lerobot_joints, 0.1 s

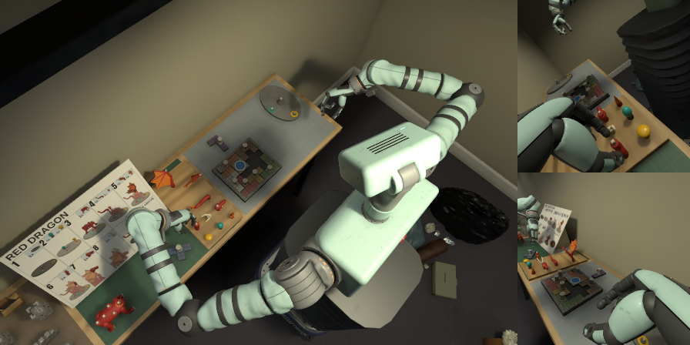R joints -17 89 19 124 140 -56 17, 342 -281 222, -26 56 -79, 91 42 0, 13, tips 13 21 105, 13 58 106, 5 37 62. L joints 33 58 -15 91 143 -121 -18, 414 309 114, -24 -1 -97, 0 100 -1, 13, tips 13 -21 104, 13 -57 105, 6 -36 62. Torso joints 255. Base. Camera 88 426 1265, 24 -33 -91, -72 -69 6
{"right_j1.pos": -17.0, "right_j2.pos": 88.7, "right_j3.pos": 18.8, "right_j4.pos": 124.4, "right_j5.pos": 139.9, "right_j6.pos": -56.0, "right_j7.pos": 16.7, "right_grip.pos": 17, "right_thumb_x.pos": 12.9, "right_thumb_y.pos": 21.3, "right_thumb_z.pos": 104.8, "right_index_x.pos": 13.3, "right_index_y.pos": 57.7, "right_index_z.pos": 105.9, "right_middle_x.pos": 5.2, "right_middle_y.pos": 36.7, "right_middle_z.pos": 62.1, "left_j1.pos": 32.6, "left_j2.pos": 57.6, "left_j3.pos": -15.4, "left_j4.pos": 90.8, "left_j5.pos": 143.4, "left_j6.pos": -120.9, "left_j7.pos": -18.2, "left_grip.pos": 16, "left_thumb_x.pos": 12.5, "left_thumb_y.pos": -21.2, "left_thumb_z.pos": 104.3, "left_index_x.pos": 12.8, "left_index_y.pos": -57.0, "left_index_z.pos": 105.5, "left_middle_x.pos": 5.6, "left_middle_y.pos": -36.4, "left_middle_z.pos": 61.9, "t1.pos": 255.4, "forward.pos": 0.0, "left.pos": 0.0, "turn_left.pos": 0.0}

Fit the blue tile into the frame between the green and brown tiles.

{"right_j1.pos": -17.0, "right_j2.pos": 88.8, "right_j3.pos": 18.8, "right_j4.pos": 124.3, "right_j5.pos": 139.9, "right_j6.pos": -56.1, "right_j7.pos": 16.7, "right_grip.pos": 17, "right_thumb_x.pos": 13.0, "right_thumb_y.pos": 21.1, "right_thumb_z.pos": 104.8, "right_index_x.pos": 13.2, "right_index_y.pos": 57.6, "right_index_z.pos": 105.9, "right_middle_x.pos": 5.6, "right_middle_y.pos": 36.2, "right_middle_z.pos": 61.7, "left_j1.pos": 29.9, "left_j2.pos": 57.8, "left_j3.pos": -12.0, "left_j4.pos": 84.6, "left_j5.pos": 143.3, "left_j6.pos": -125.5, "left_j7.pos": -26.5, "left_grip.pos": 16, "left_thumb_x.pos": 12.6, "left_thumb_y.pos": -21.0, "left_thumb_z.pos": 104.2, "left_index_x.pos": 12.2, "left_index_y.pos": -56.6, "left_index_z.pos": 105.5, "left_middle_x.pos": 5.5, "left_middle_y.pos": -36.3, "left_middle_z.pos": 61.4, "t1.pos": 254.9, "forward.pos": 0.0, "left.pos": 0.0, "turn_left.pos": 0.0}
